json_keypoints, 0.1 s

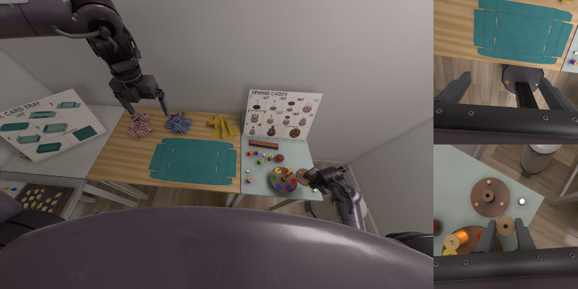R 356 -462 116, 20 -31 -93, -85 -52 -1, 30. L 461 249 463, 0 0 -100, 0 -100 0, 110. Base. Camera 121 3 822, 52 3 -85, 5 -100 0
{"right": {"points": [331.9, -424.1, 227.8, 376.9, -448.8, 116.6, 334.5, -474.6, 116.2]}, "left": {"points": [461.5, 248.6, 583.3, 461.3, 183.7, 463.3, 461.2, 313.7, 463.4]}, "base": [0.0, 0.0, 0.000]}

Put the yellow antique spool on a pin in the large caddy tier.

{"right": {"points": [366.4, -395.0, 252.8, 397.2, -429.9, 141.8, 378.3, -439.9, 141.7]}, "left": {"points": [462.5, 249.3, 582.8, 462.2, 184.2, 462.9, 462.2, 314.2, 462.7]}, "base": [0.0, -0.1, 0.000]}
